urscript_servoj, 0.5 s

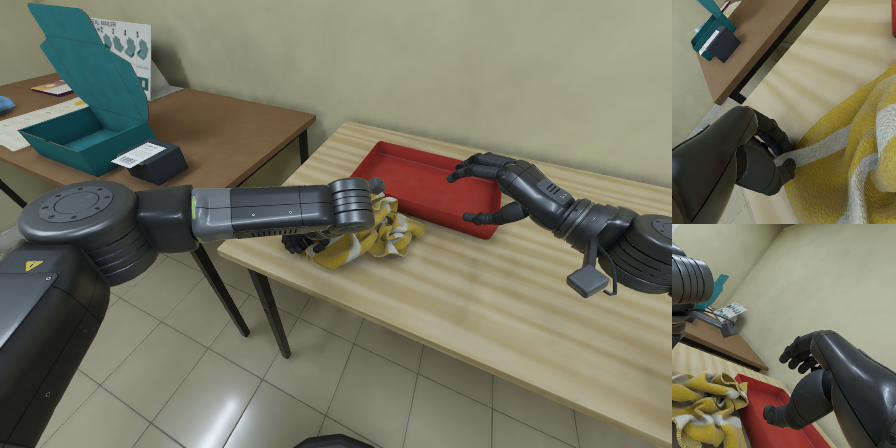R joints 80 95 -75 130 -1 -3 90, 485 -269 181, 64 40 -66, 56 35 75, 59, tips 15 10 125, 22 84 125, 4 84 125, -13 85 122, -27 87 109. L joints 99 6 -96 88 58 -105 122, 535 -3 14, 1 0 -100, -74 -67 -1, 11, tips 16 -38 121, 21 -62 124, 4 -66 124, -13 -64 122, -28 -66 110. Torso joints 177. Base. Head -6 36. Camera 165 -11 460, 70 -8 -71, -10 -99 2
servoj([1.4003, 1.6579, -1.3036, 2.2662, -0.0168, -0.0540, 1.5642]) # right
rq_move(98) # right
set_thumb([0.015, 0.010, 0.125]) # right
set_index([0.022, 0.084, 0.125]) # right
set_middle([0.004, 0.084, 0.125]) # right
set_ring([-0.013, 0.085, 0.122]) # right
set_little([-0.027, 0.087, 0.109]) # right
servoj([1.7257, 0.0979, -1.6721, 1.5404, 1.0129, -1.8324, 2.1366]) # left
rq_move(226) # left
set_thumb([0.016, -0.038, 0.121]) # left
set_index([0.021, -0.062, 0.124]) # left
set_middle([0.004, -0.066, 0.124]) # left
set_ring([-0.013, -0.064, 0.122]) # left
set_little([-0.028, -0.066, 0.110]) # left
set_torso([0.177])
set_base([0.000, 0.000, 0.0000])
set_head([-0.1006, 0.6208])

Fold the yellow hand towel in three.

servoj([1.3996, 1.6577, -1.3026, 2.2659, -0.0162, -0.0539, 1.5637]) # right
rq_move(99) # right
set_index([0.021, 0.084, 0.125]) # right
set_ring([-0.013, 0.084, 0.122]) # right
set_little([-0.027, 0.086, 0.109]) # right
servoj([1.7244, 0.0968, -1.6742, 1.5398, 1.0120, -1.8315, 2.1371]) # left
rq_move(209) # left
set_thumb([0.016, -0.038, 0.122]) # left
set_index([0.021, -0.062, 0.125]) # left
set_middle([0.004, -0.065, 0.125]) # left
set_ring([-0.013, -0.062, 0.122]) # left
set_little([-0.028, -0.064, 0.110]) # left
set_base([0.000, 0.000, -0.0001])
